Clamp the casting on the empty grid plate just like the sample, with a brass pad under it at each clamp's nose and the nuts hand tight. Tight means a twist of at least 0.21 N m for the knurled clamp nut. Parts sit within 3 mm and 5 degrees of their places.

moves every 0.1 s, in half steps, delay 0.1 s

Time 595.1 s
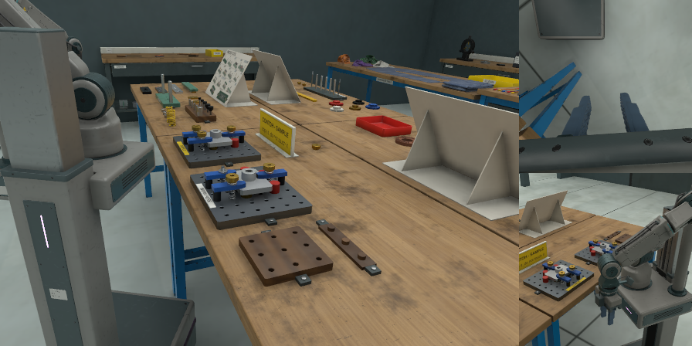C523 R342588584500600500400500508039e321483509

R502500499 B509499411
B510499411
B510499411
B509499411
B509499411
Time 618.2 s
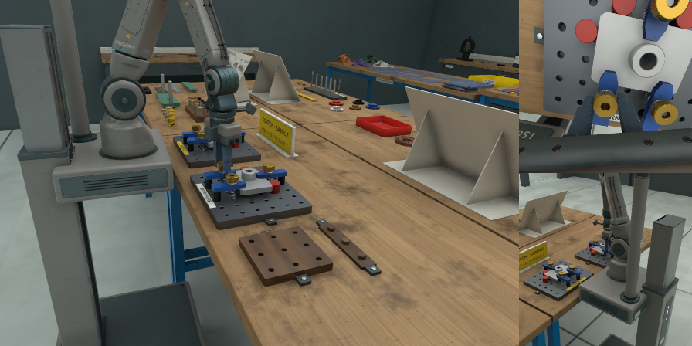C523 R479597484500600500553500415030e441466518

R500502500501614502500
R500502500503614501500e522516543
R500502500502614499500
R500502500500614500500
R500502500501614502500e530526552
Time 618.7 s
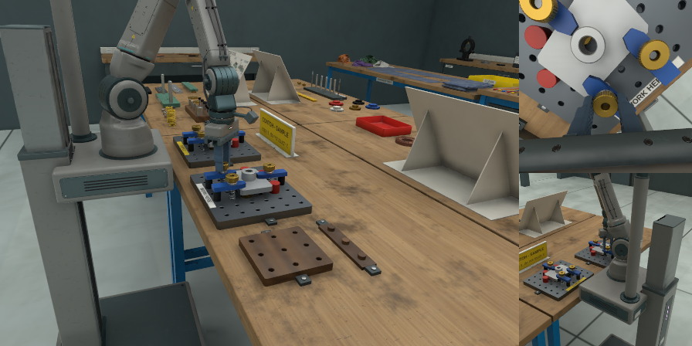C523 R479597484500600500454500411030e445469529

R500502500503614501500
R500502500500614500500e533536557
R500502500500614500500
R500502500500614500500e534546559
R500502500501614502500
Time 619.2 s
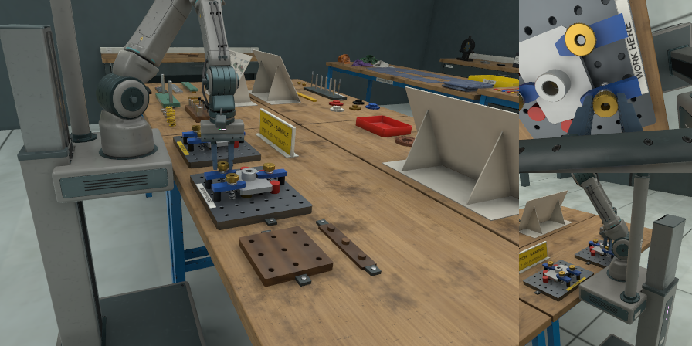C523 R479597484500600500400500495030e453477543

R500502500501614502500
R500502500501614502500e532552548
R500502500501614502500
R500502500501614502500
R500502500501614502500e528554537
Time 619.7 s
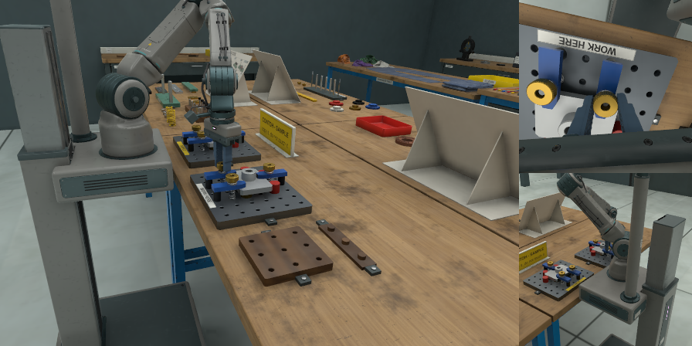C523 R479597484500600500446500584030e461490556

R500502500501614502500
R500502500501614502500
R500502500502614499500e522552527
R500502500502612499500
R500502500501602502500
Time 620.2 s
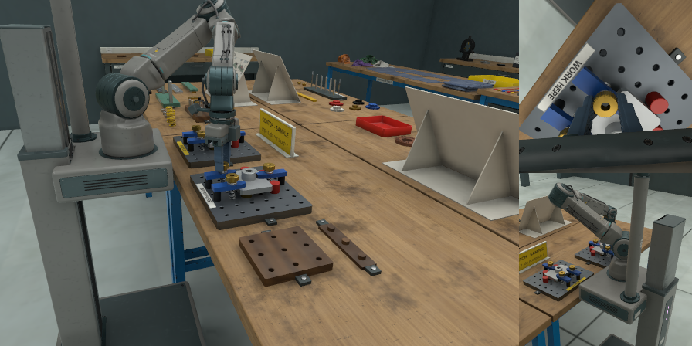C523 R479597484500600500545500589030e467504565

R500502500501586502500
R500502500500552500500
R500502500500520500500
hold
hold
